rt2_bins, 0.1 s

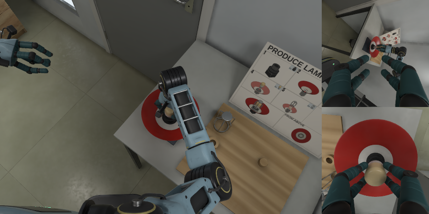R 466 -319 141, -1 0 -100, 56 83 0, 31, tips 19 -23 131, 19 24 131, -19 25 131, -19 -24 131. L 559 80 335, -5 -86 -51, -1 -51 86, 26, tips 18 21 131, 19 -21 131, -19 -21 131, -19 21 131. Base. Camera 113 -276 981, 40 -1 -92, -3 -100 -1

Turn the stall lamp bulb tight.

0 128 128 128 128 128 128 161 128 128 128 128 128 128 128 128 128 128 128 128 128 128 128 128 128 128 197 128 128 128 128 128 128 128 128 128 128 128 128 128 128 128
